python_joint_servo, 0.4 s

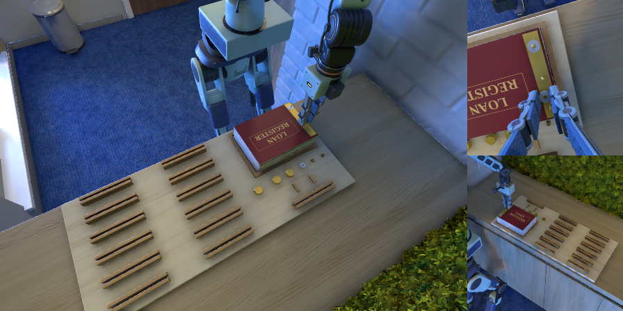R joints -34 27 -44 121 28 42 153, 435 -20 116, 0 0 -100, 1 100 0, 17. Torso joints 389. Base. Camera 716 -445 687, -41 26 -87, 49 87 3
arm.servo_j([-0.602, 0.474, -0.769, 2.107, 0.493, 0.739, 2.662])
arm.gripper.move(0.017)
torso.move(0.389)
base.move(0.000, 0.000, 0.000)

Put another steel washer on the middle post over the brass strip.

arm.servo_j([-0.620, 0.448, -0.780, 2.147, 0.483, 0.720, 2.666])
arm.gripper.move(0.000)
